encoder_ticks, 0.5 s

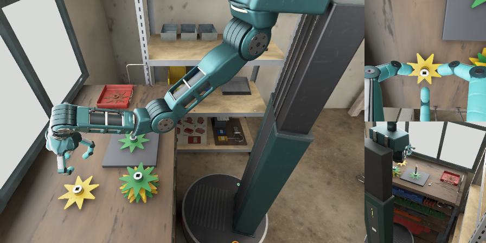R joints -36 47 67 -31 -85 -135, 580 293 934, 3 0 -100, -97 25 -3, 53, tips 0 -35 140, 30 17 140, -30 17 140. Torso joints 662. Base. Camera 118 628 1518, 17 -72 -67, -97 -23 0
1638,2580,2813,1700,1082,516,53,0,-35,140,30,17,140,-30,17,140,662,0,0,2048

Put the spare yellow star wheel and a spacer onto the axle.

1587,2632,2522,1681,1274,629,53,0,-35,140,29,17,139,-30,18,140,662,0,0,2048
